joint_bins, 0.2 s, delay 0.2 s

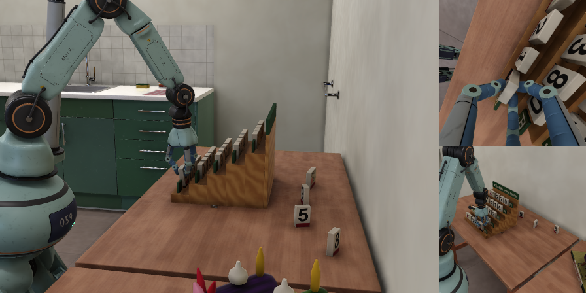R joints -34 23 118 -3 28 35, 345 257 901, 2 8 -100, 100 1 2, 17, tips 0 -21 147, 11 7 145, -12 8 146. Torso joints 275. Base. Camera 716 -1131 1333, -18 96 -24, 98 18 0

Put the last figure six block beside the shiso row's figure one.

127 131 125 125 131 132 4 128 128 128 128 128 128 128 128 128 128 128 128 128
